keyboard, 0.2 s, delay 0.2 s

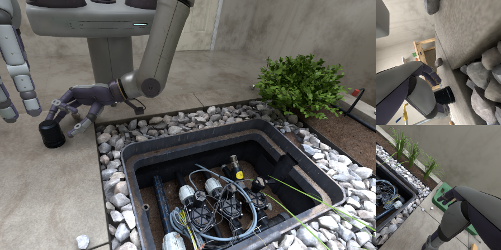R -208 151 245, 0 100 0, 50 0 -86, 106, tips 16 -12 136, 28 115 137, 6 116 138, -18 116 134. L -281 365 401, -49 40 -78, 85 0 -53, 61, tips 16 -13 137, 26 -91 138, 6 -90 138, -11 -30 88. Camera 967, 7 63 77, 99 -11 0

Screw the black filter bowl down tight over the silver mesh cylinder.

L> a5 f4 s7 x3 thumb 0 6 0 index 0 -1 0 middle 0 -2 0 ring 0 0 1
